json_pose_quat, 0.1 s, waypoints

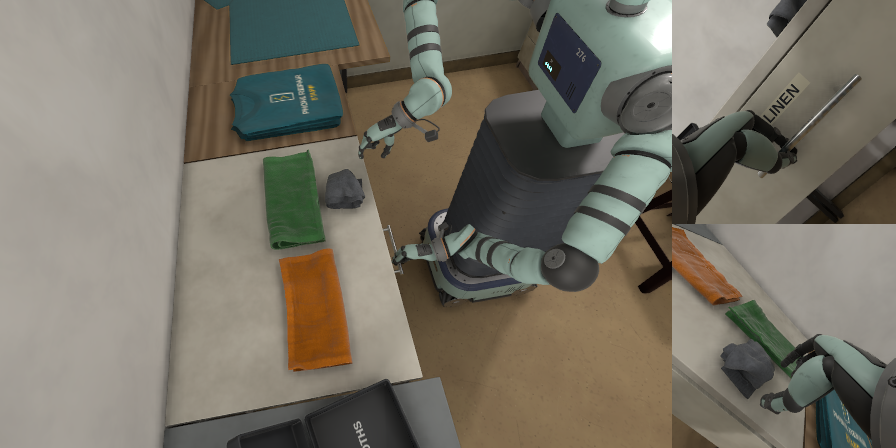R 537 26 952, 17 0 -98, 98 0 17, 29, tips 12 10 105, 13 68 105, 6 36 62. L 504 226 712, 57 0 -82, -82 0 -57, 0, tips 13 -36 104, 18 -42 105, 5 -38 53. Base. Camera 691 626 1648, -4 -51 -86, -99 16 -5
{"right": {"position": [0.537, 0.026, 0.952], "rotation": [0.061, 0.706, 0.703, 0.062], "gripper": 0.029, "thumb": [0.012, 0.010, 0.105], "index": [0.013, 0.068, 0.105], "middle": [0.006, 0.036, 0.062]}, "left": {"position": [0.504, 0.226, 0.712], "rotation": [0.213, -0.674, 0.675, -0.212], "gripper": 0.000, "thumb": [0.013, -0.036, 0.104], "index": [0.018, -0.042, 0.105], "middle": [0.005, -0.038, 0.053]}, "base": [0.000, 0.000, 0.000]}

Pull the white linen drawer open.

{"right": {"position": [0.536, 0.026, 0.952], "thumb": [0.013, 0.010, 0.105]}, "left": {"position": [0.501, 0.226, 0.713], "rotation": [0.209, -0.676, 0.675, -0.212], "thumb": [0.014, -0.048, 0.099], "index": [0.016, -0.030, 0.099], "middle": [0.005, -0.038, 0.052]}, "base": [-0.001, 0.000, 0.000]}
